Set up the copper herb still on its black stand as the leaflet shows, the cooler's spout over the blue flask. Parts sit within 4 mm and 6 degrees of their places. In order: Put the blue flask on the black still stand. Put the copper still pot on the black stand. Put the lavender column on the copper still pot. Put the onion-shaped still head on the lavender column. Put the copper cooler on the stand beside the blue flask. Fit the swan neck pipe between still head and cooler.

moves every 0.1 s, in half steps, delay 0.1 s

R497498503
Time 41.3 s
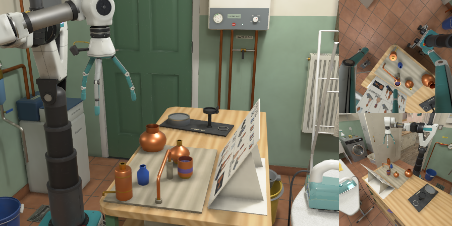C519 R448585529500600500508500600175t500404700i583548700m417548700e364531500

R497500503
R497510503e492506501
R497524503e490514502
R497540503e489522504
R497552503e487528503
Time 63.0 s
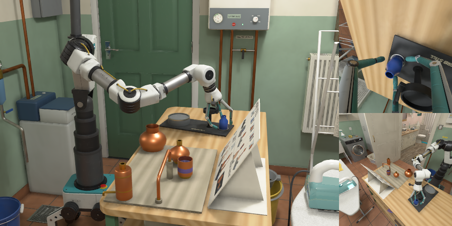C519 R567662685535591520422517560077t500455699i539522699m462522699e455617644

hold
R497486500
R497468500
R499442502
R497414503
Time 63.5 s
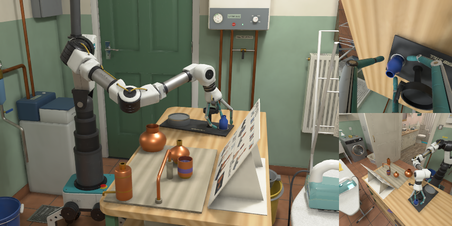C519 R567659685536591520422517560078t500455699i540523699m461523699e456615644

R497392503
R494378501
R478384490497502503500
R450404472497502507500
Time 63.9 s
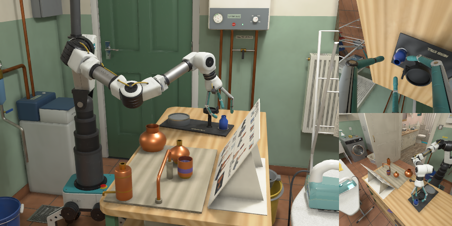C519 R567641685536591520422517560078t500455699i540523699m461523699e459607643

R421434454496504512500
R401462441494504513500
R392482436494506513500
R389490433493506515500e432482422
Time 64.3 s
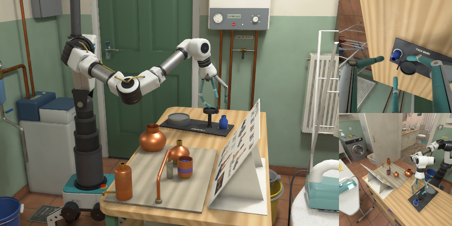C519 R553631676531594517422515561078t500455699i540523699m461523699e453605634

R388492432495506516500e427468418
R389490433495504516500e423448414
R388492435495504516500e422452424
R388492435495504516500
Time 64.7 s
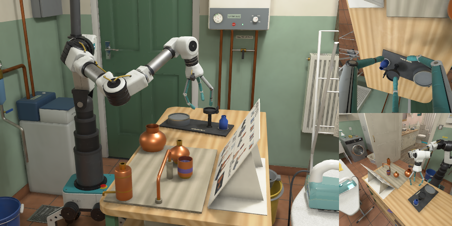C519 R534630664524596512424511564078t500455699i540523699m461523699e439598619

R388492435493506518500e418458439
R388492435495506516500e413454442
R391492435493506515500e409456447
R390492436493506515500e408462454
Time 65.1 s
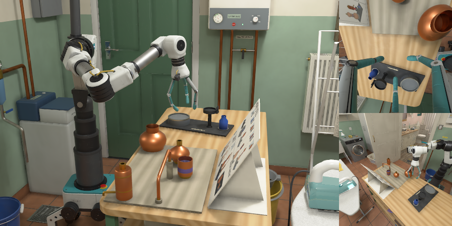C519 R517629654516598508425507566078t500455699i540523699m461523699e428593611

R390498436492506517500
R391510435492506517500
R395524438493504515500
R404536443494504513500
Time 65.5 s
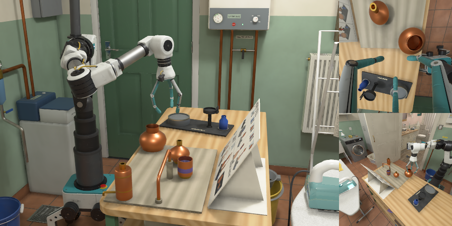C519 R498630642508600504427504568078t500455699i540523699m461523699e412586604

R421540454496504512500
R444538467495504509500
R465526482
R482512493
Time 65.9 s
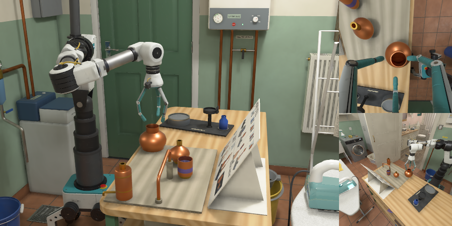C519 R482637632501600500429501570078t500455699i540523699m461523699e396581600

hold
hold
hold
hold
hold
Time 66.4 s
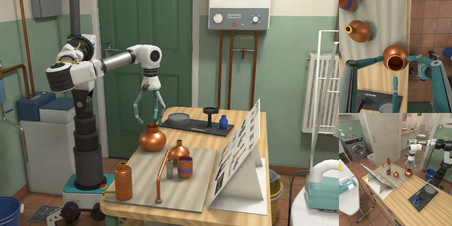C519 R481638631501600500429501570078t500455699i540523699m461523699e395580600

hold
hold
R499498504
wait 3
R497514503502500501500
R497530503
R499542502
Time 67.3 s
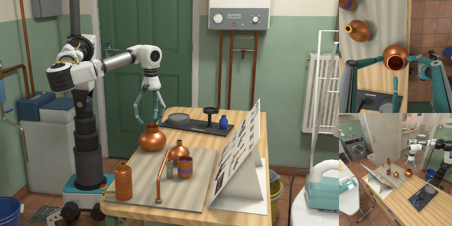C519 R481640632500600500429500570078t500455699i540523699m461523699e395581600

R499538502
R499524502
R497510503
hold
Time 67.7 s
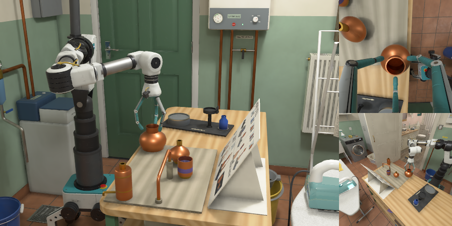C519 R481646632500600500429499570078t500455699i540523699m461523699e395581600

hold
hold
Rt500505500i496498500m504498500
hold
Ri496498500m504498500
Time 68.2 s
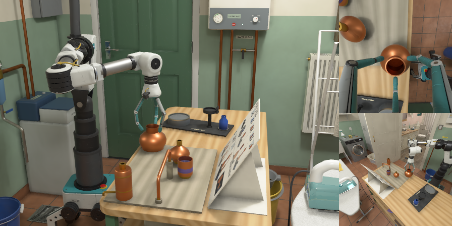C519 R481646632500600500429500570077t500456699i539522699m461522699e395581600

Rt500504500i496498500m504498500
Rt500504500i496498500m504498500
Rt500504500i496498500m504497500
Rt500504500i496498500m504497500
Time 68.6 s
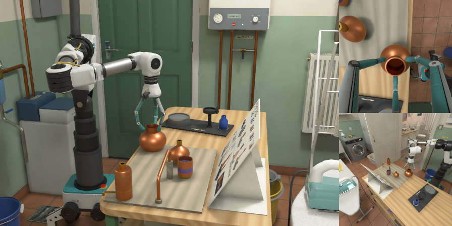C519 R481646632500600500429500570065t500462699i534520699m467520699e395581600

Rt500504500i496498500m504498500
Rt500504500i496498500m504498500
Rt500504500i496498500m504498500
Rt500499500i500500501m499500500
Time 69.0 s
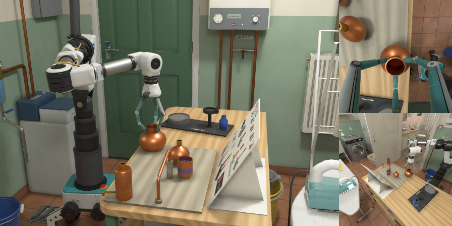C519 R481646632500600500429500570054t500467699i529517699m471517699e395581600

Rt500506499i491495498m509495498
Rt500514497i482489495m518489495
Rt500521495i475485492m526485492
R499492502t500519495
R499480502
R499462502i476487493
R499442502
R497434503
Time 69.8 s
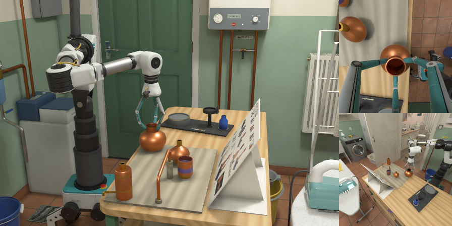C519 R481644632500600501429500570052t500468699i528516699m472516699e395581600

R499436504
R499452504
hold
hold
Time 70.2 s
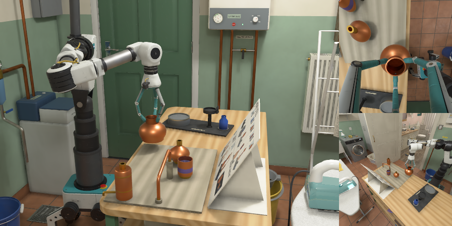C519 R481634632500600500429500570052t500469698i528516699m472516699e397580600

hold
hold
R503482518500504500500
R513470539500508500500
R526464573500514500500
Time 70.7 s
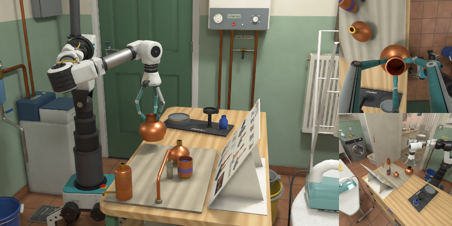C519 R481633633500600501430500571052t500469698i528516699m472516699e399581600

R536466599499518502500e589530521
R545470619500520500500e607522530
R549472627500522500500e609502534
R549474630500522500500e606480537
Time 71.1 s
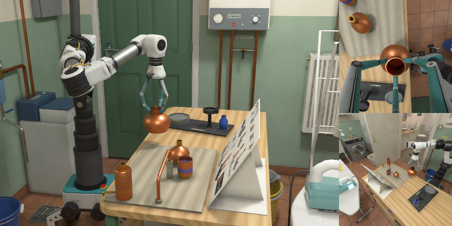C519 R488628649500600500438499578052t500469698i528516699m472516699e417585605

R548476632502524501500e599462539
R548476632502524501500e596448544
R549476630501524498500e593448550
R548476632501522498500e590446555
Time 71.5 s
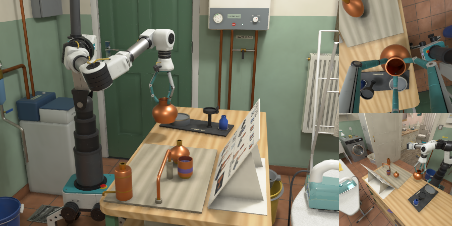C519 R497625671499600501449499586052t500469698i528516699m472516699e435578613

R549478630501522498500e592454567
R548486629500524500500e590470573
R546498627500524500500e585488576
R542526616501524498500e573510572
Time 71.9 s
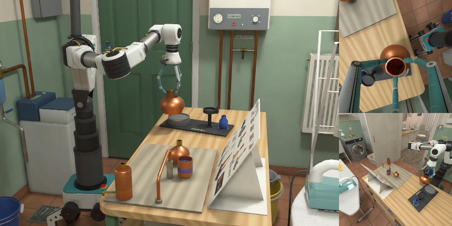C519 R506623693499600501462499592052t500469698i528516699m472516699e452571626

R539544601503520500500e558522562
R525554571501516498500
R512546543
R503526518501504498500
